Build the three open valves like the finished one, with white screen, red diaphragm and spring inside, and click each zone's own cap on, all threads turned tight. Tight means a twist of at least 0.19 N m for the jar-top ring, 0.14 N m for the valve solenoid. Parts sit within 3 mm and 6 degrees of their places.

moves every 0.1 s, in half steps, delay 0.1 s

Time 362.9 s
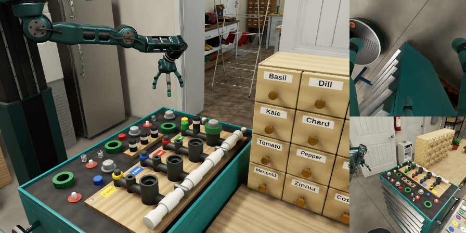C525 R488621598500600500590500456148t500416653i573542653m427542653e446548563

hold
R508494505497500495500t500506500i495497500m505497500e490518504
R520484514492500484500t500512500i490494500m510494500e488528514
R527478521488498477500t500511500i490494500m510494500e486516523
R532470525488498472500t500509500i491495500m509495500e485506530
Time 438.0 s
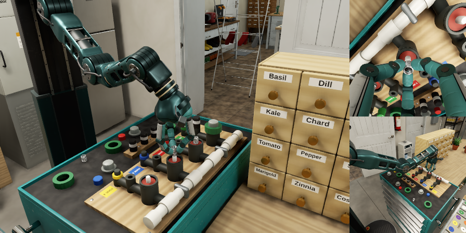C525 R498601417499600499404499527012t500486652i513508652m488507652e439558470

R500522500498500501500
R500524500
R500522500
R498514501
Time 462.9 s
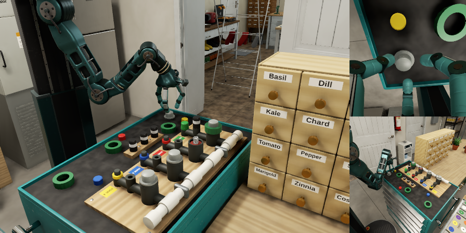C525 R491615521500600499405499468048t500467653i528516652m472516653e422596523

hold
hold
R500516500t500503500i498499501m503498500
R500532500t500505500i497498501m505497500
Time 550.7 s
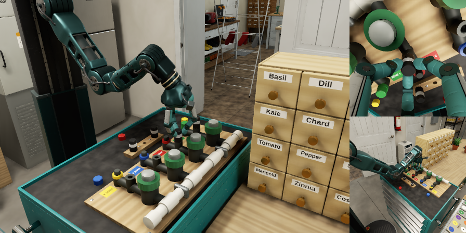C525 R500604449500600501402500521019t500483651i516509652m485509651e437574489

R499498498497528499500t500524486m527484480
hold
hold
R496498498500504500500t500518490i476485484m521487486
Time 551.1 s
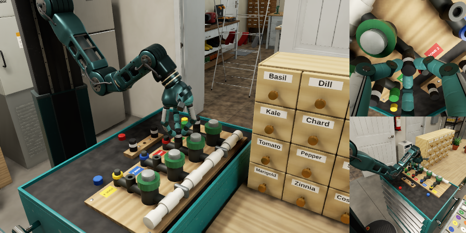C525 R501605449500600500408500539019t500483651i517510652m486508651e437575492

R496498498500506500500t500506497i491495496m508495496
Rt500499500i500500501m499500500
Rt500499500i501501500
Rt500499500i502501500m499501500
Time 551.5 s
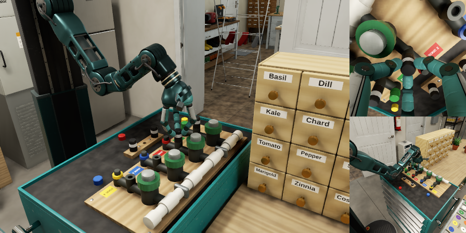C525 R500604449501600500409501541022t500480652i518510653m484509651e437576492

R499496498501498502500t500499499i502501499m499501499
R497478502501486502500t500495500i505503500m496502500
R492458510500474500500t500492500i506503500m493504500
R478452530500466500500t500492500m493504501
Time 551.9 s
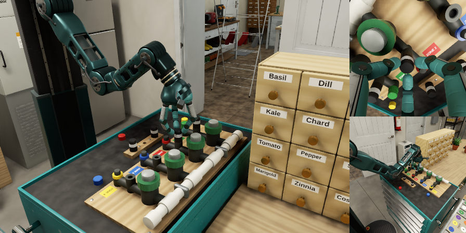C525 R500601449500600500406500535029t500477652i521512652m481511651e437575491

R465460547500464500500t500496500
R456480558500464500500
R451500562500466500500
R450518563501466502500
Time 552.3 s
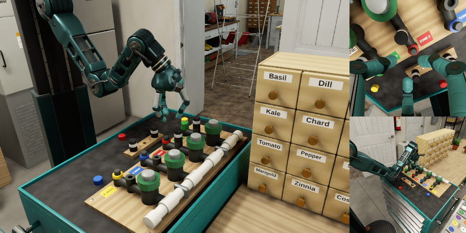C525 R492595459501600499400501510040t500471652i524514652m476514652e435577493

R453528561503466501500i501500500
R456538558503464501500
R459544551501466502500
R468546540501466502500
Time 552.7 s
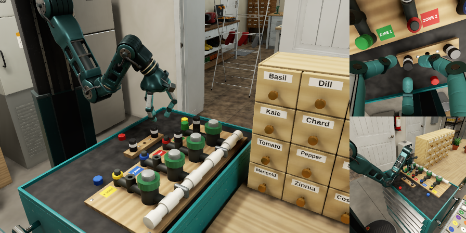C525 R482601472501600499401501484041t500471652i525514652m475514652e426585500

R479544527501468502500
R491530512503480501500
hold
hold
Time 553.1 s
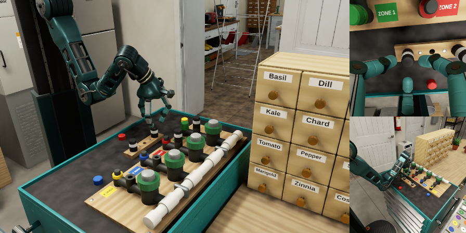C525 R478609477500600500406500466041t500471652i525514652m475514652e420589504

hold
R499532498t500502500i498499500m501499500
R500562500498500501500t500504500i496498500m503498500
R498558501
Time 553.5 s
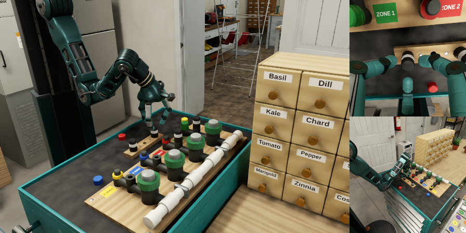C525 R478613476500600501406500467040t500472652i524514652m476514652e419590505

R500534500t500504500i496498500m503498500
R500516500t500504500i496498500m503498500
R500506500t500504500i496498500m503498500
Rt500504500i496498500m503498500
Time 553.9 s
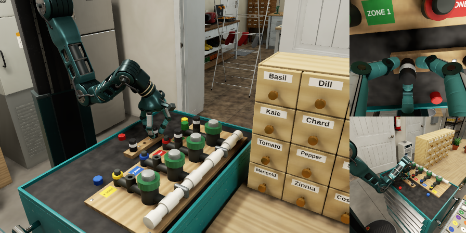C525 R478620477500600500406500466030t500477652i520511652m479512652e416591507

Rt500504500i496498500m503498500
Rt500504500i496498500m503498500
Rt500499500i501500500m504498500
R500494500t500509496i487492493m512493494
R500488500t500520489i474485483m525486484
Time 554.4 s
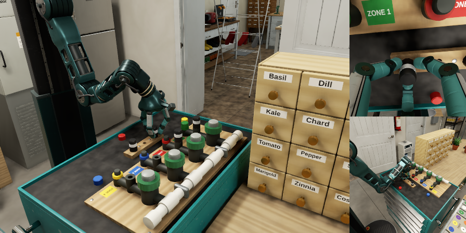C525 R478620477500600500406500466024t500480653i517510653m482510653e416592508

R500470500t500523488i472484481m526485482
R501454495500498500500t500519490i475486484m523487485
R504452467500488500500
R507458435500478500500t500521488i473484480m526485482
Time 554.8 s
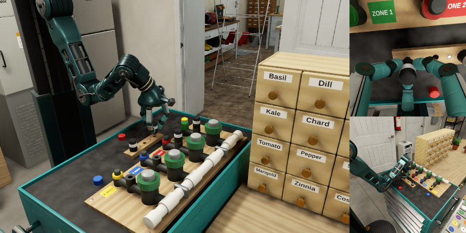C525 R478614476500600500406500466020t500482651i515509652m484509651e418590506

R510466409500474500500t500524486i470482477m529483479
R512468397500474500500t500526484i467481473m531482475
R513472394500474500500i467481474
R512474392500474500500
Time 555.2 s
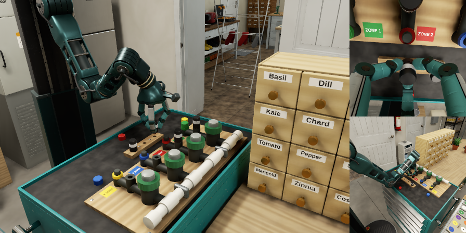C525 R480606459500600500413500450019t500483651i515509652m484509651e426582491

R510478393500472500500t500523487i470482478m528484480
R511482395500472500500t500525485i467481474m531482476
R511494407500474500500
R509506427500476500500
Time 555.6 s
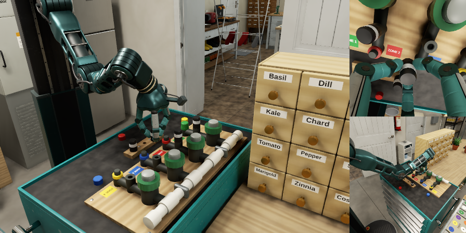C525 R483601436500600500425500434019t500483651i515509652m484509651e432565474

R504508460499484498500
hold
Rt500523487i470482477m529484479
R499500503t500518491i476486484m522487486
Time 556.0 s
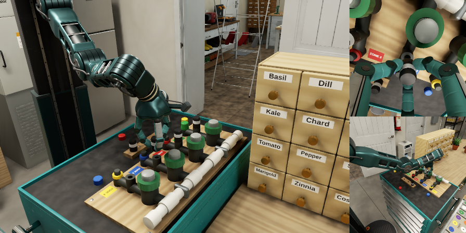C525 R484602426500600501434501425019t500483651i515509651m484509651e434553466

hold
R502502499
R500512500498500501500
R500522500497500499500
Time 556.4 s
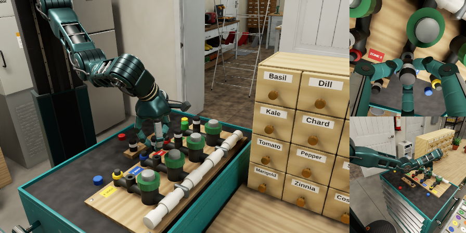C525 R484602426500600500434500425019t500482651i515509652m484509651e434553466

R499522503
R501516502
R500512500
R500510500500508500500
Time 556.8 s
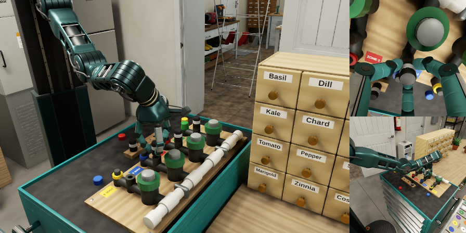C525 R484607426501600499434500425019t500482651i515509652m484509651e434555467

R500506500500544500500
R500502500500584500500t500519489i475484482m525486483
R500502500500606500500t500522487i472483479m528484480
R500502500500604500500t500525486i469481476m530483477
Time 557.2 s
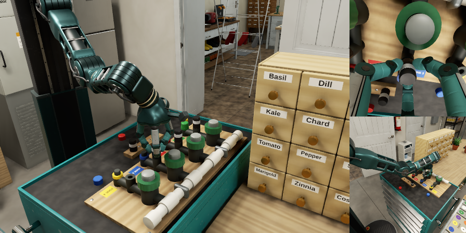C525 R484608426500600499414500449019t500482651i515509652m484509651e431562470

R500502500499566498500t500525485i468480474m532482475
Ri468480474
R500502500500504500500i468480474
Rt500520489i473483481m526485482
